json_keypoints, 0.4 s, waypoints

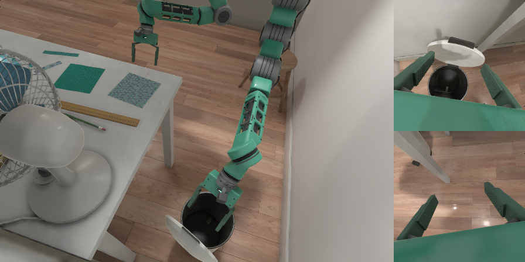R 253 -288 653, 49 25 -84, 51 -86 4, 104. L 697 388 644, 64 -4 -77, -6 -100 0, 104. Base. Camera 897 423 1356, -52 -28 -81, -57 82 9
{"right": {"points": [194.2, -317.6, 753.2, 221.5, -234.3, 650.4, 284.4, -341.0, 655.4]}, "left": {"points": [620.5, 392.9, 736.2, 693.5, 326.8, 643.9, 701.3, 450.2, 644.5]}, "base": [0.0, 0.0, 0.000]}

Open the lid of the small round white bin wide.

{"right": {"points": [194.3, -317.6, 752.9, 221.6, -234.3, 650.1, 284.5, -341.0, 655.1]}, "left": {"points": [539.1, 398.8, 768.1, 606.4, 332.9, 671.3, 613.9, 456.3, 671.6]}, "base": [-0.1, 0.0, 0.000]}
